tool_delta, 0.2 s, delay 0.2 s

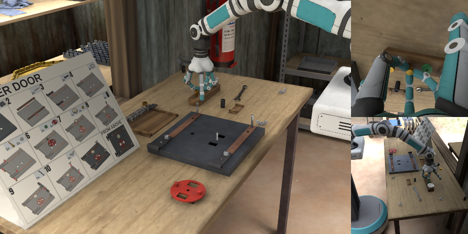R 89 655 1583, 0 100 0, 96 0 29, 13, tips 0 -14 133, 109 -35 133, 8 12 133, -8 11 133, -108 -35 133. Base. Camera 704, -1 44 90, 100 3 0

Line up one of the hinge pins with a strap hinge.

R500500489500500500487t500503498i493502505m499498499r501499499l506502504
